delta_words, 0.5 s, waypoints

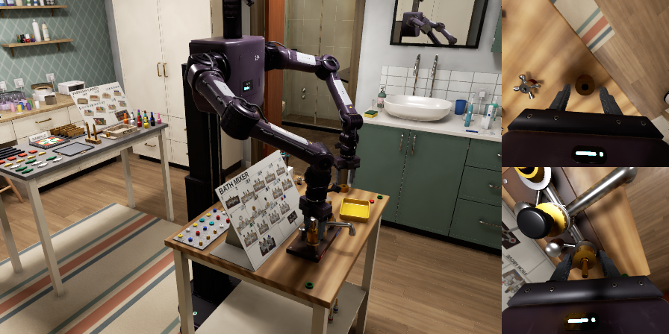R 209 725 1115, 0 100 0, 58 0 -82, 53. L 427 764 1597, -1 100 0, 98 1 22, 56. Base. Camera 814, 0 40 92, 100 1 0

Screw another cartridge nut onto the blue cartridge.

R right 0 ccw 39 close 18 L right 0 B500500500
